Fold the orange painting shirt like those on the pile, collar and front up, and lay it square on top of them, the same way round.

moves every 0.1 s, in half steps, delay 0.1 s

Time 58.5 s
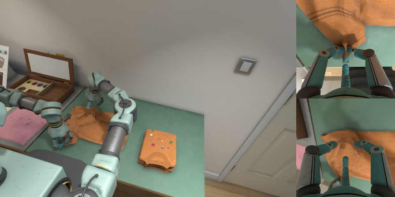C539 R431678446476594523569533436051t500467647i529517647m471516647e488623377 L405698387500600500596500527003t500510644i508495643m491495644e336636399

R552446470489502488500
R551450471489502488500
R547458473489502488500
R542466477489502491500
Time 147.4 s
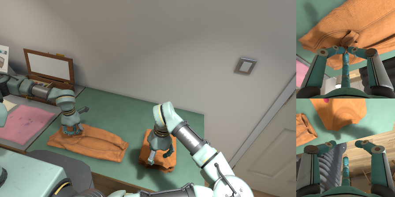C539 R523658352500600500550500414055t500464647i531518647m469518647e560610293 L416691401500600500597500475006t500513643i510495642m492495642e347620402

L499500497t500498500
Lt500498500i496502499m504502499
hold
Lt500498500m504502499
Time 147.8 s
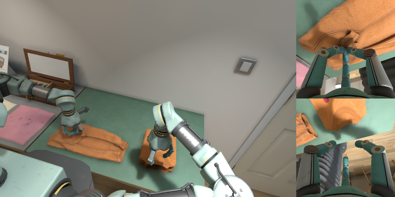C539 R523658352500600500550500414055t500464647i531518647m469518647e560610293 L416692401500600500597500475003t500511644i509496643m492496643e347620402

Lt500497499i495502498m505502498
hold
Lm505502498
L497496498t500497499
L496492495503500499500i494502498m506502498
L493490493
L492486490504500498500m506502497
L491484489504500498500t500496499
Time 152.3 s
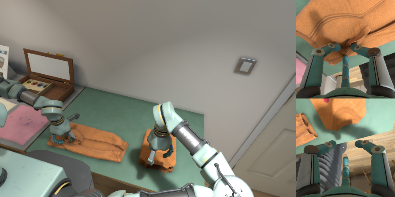C539 R523658352500600500550500414055t500464647i531518647m469518647e560610293 L408693391502600507597500475032t500525647i521488646m479488647e339621401

L494462508491500503500t500505500i505497500m495497500
L497462512491500503500t500503500
L499470516492500502500
L499478519
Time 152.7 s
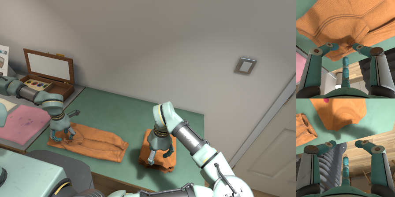C539 R523658352500600500550500414055t500464647i531518647m469518647e560610293 L408688393500600501597500475043t500530647i525485646m474485647e339618400

L503488524
L507492529
L511494534
L512496537
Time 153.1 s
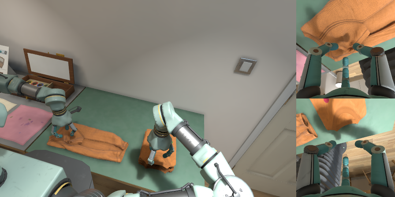C539 R523658352500600500550500414055t500464647i531518647m469518647e560610293 L409686397500600500597500475044t500530647i526485646m474485647e340617400

L513498535
L512500529
L513508523
L514520519
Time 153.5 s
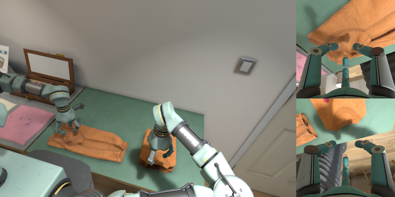C539 R523658352500600500550500414055t500464647i531518647m469518647e560610293 L411687402500600500597500475044t500530647i526485646m474485647e342617401

L513530516
L515536513
L516532506
L516526498
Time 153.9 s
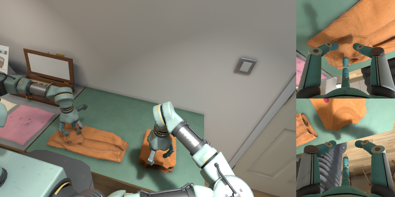C539 R523658352500600500550500414055t500464647i531518647m469518647e560610293 L414692405500600500597500475044t500530647i526485646m474485647e345620402

L513518487
L513512477
L512506467
L511504462
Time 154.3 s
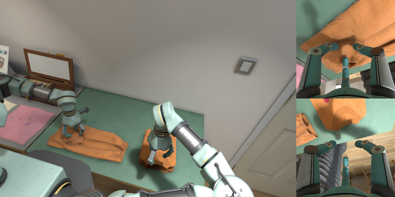C539 R523658352500600500550500414055t500464647i531518647m469518647e560610293 L417695402500600500597500475044t500530647i526485646m474485647e347622403

L511502459
L511502459
L512502460
L514502461
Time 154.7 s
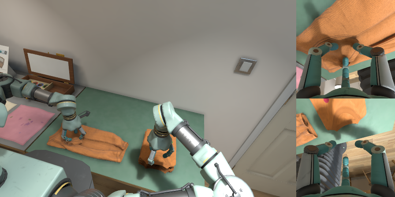C539 R523658352500600500550500414055t500464647i531518647m469518647e560610293 L419695396500600500597500475044t500530647i526485646m474485647e350623403

L513500466
L513496473t500501500i501500500m499500500
L513488477
L513478480t500501500i501499500m499499500
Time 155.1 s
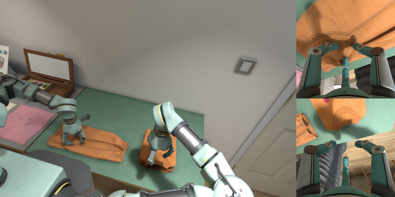C539 R523658352500600500550500414055t500464647i531518647m469518647e560610293 L421695391500600500597500475045t500531647i526485646m473485647e353623404

L513468485t500501500
L513462487t500501500i501499500m499499500
L517462490t500501500
L518464491t500501500i501500500
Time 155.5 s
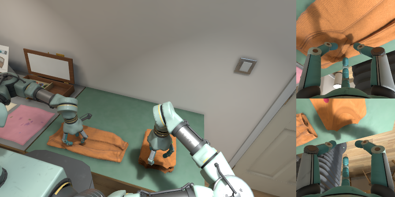C539 R523658352500600500550500414055t500464647i531518647m469518647e560610293 L424690389500600500597500475047t500532647i527484647m473484647e356620404

L520468492t500501500i501500500m499500500
L520470492t500501500
L522470493t500501500i501499500
L523470494t500501500i501499500m499499500
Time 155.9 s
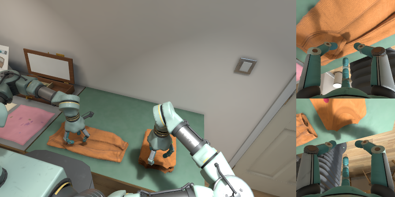C539 R523658352500600500550500414055t500464647i531518647m469518647e560610293 L427686388500600500597500475049t500533647i528484647m472484647e358618404

L523470494t500501500
L523472494t500501500i501499500m499499500
L525472495t500501500
L525474495t500501500i501499500m499499500
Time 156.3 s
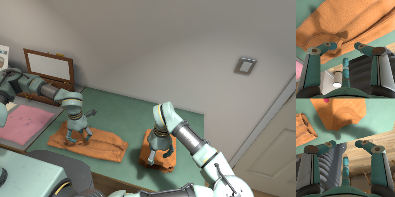C539 R523658352500600500550500414055t500464647i531518647m469518647e560609293 L431681387500600500597500475051t500534647i529483647m471483647e363615404

L528474495t500501500i501500500
L529474496t500501500i501500500m499499500
L530474498t500501500
L530476498t500501500i501499500m499500500
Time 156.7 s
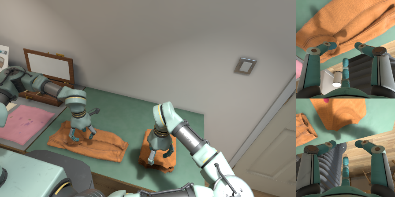C539 R523658352500600500550500414055t500464647i531518647m469518647e560609294 L436678387500600500597500475053t500535647i530483647m470482647e367613404

L532476500t500501500
L530478498
L522484500
hold
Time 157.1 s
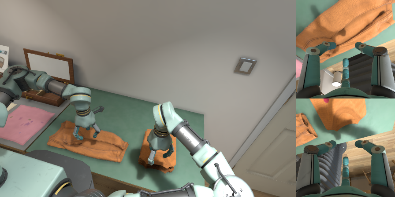C539 R523658352500600500550500414055t500464647i531518647m469518647e560609294 L441675387500600500597500475055t500536647i531482647m469482647e372610403

hold
hold
hold
L509498497
L522498496t500499500i499501500m502501500
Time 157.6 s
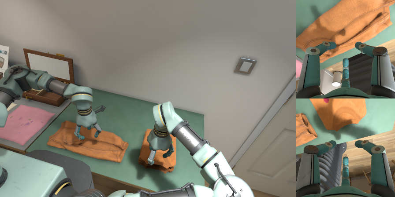C539 R523658352500600500550500414055t500464647i531518647m469518647e560609294 L442674387500600500597500475055t500536647i531482647m469482647e374610403

L537498496501500503500m501500500
L547500495m501501500
L552502494502500504500t500499500
L558504493i499501500m501501500
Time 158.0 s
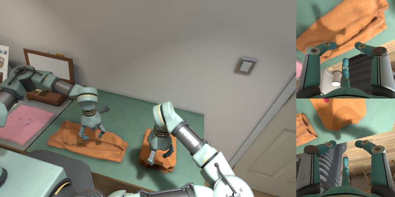C539 R523658352500600500550500414055t500464647i531518647m469518647e560609294 L449675387498600500597502475053t500535647i530483647m470483647e381609402

L563506492502500504500t500496499i495503498m506503498
L566510491t500498500i498501500m502501500
L569512491501500503500t500497499i496502499m504502499
L567516490501500503500t500499501i500500501m499499501
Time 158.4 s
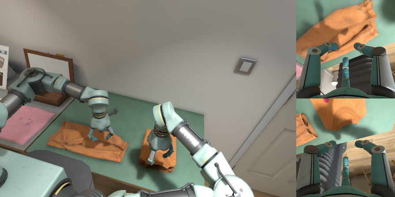C539 R523658352500600500550500414055t500464647i531518647m469518647e560609294 L460676386496600501597504475046t500532646i527484646m474485646e393610399

L564518490
L563520489502500501500t500501500m499500500
L558524489502500501500t500499500
L555530489i499500500
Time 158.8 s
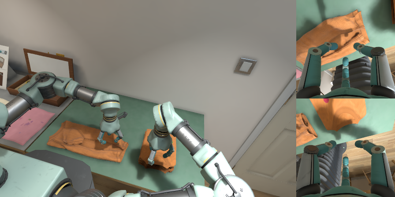C539 R523658352500600500550500414055t500464647i531518647m469518647e560609294 L470680384495600501597505475046t500532647i527484647m473485646e404612395

L550538490502500501500
L544542491502500501500
L539544492
L532542492i500501500m501500500
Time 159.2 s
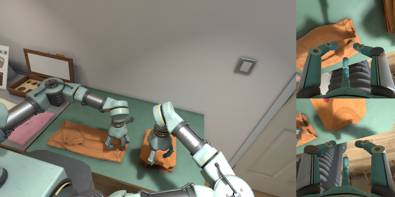C539 R523658352500600500550500414055t500464647i531518647m469518647e560609294 L478686383494600502597507475045t500530647i526484647m473485646e412617391

L526538493
L519530493500500500500
L512520496
hold
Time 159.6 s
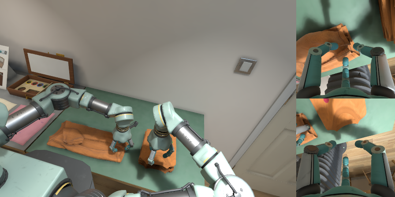C539 R523658352500600500550500414055t500464647i531518647m469518647e560609294 L482692382493600501597507475044t500530647i526485647m474485646e417621389

hold
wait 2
L497500498
L498508499
L498514499
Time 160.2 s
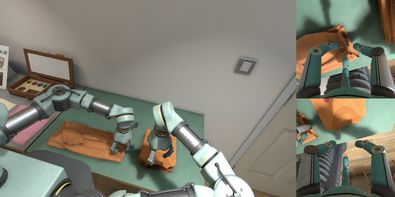C539 R523658352500600500550500414055t500464647i531518647m469518647e560609294 L482693382493600502597507475044t500530647i526485647m474485646e417621389

L498518499
L498520499
L498522499
L498518499
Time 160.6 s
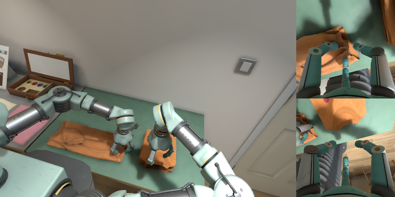C539 R523658352500600500550500414055t500464647i531518647m469518647e560609294 L482696382493600501597507475044t500530647i526485647m474485646e417624389

L498514499
L498508499
L498506499
L497506498
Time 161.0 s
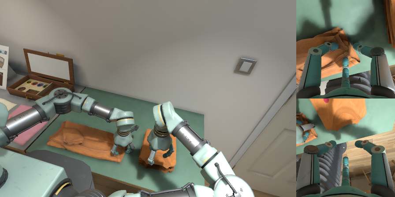C539 R523658352500600500550500414055t500464647i531518647m469518647e560609294 L483699382493600502597507475044t500530647i526485647m474485646e418625389

L497506498
hold
hold
R498498499 Lm499500501
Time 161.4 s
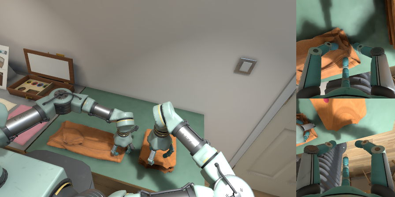C539 R523658352500600500550500414055t500464647i531518647m469518647e560609294 L483699383493600502597507475044t500530647i526485646m474485647e418625388

L497500498500500500500i500499501
L497502498t500498499i498501500m501501500
Lt500493498i492504498m508504498
Lt500498499i498501499m503501499
L497502498t500495499i493504498m508504498
Lt500502501i501500501m499500501
L496500499t500495499i494504499m507504498
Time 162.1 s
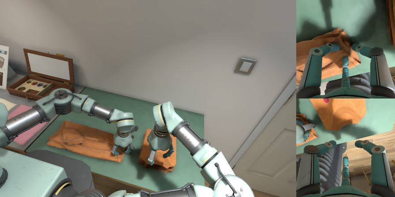C539 R523658352500600500550500414055t500464647i531518647m469518647e560609294 L482700382493600502597507475032t500525645i521488645m480488645e418626388

L496502499t500489496i487508495m514508494
Lt500487495i485509493m516509492
Lt500492498i490506496m509505496
Lt500499501i499501501m500500501
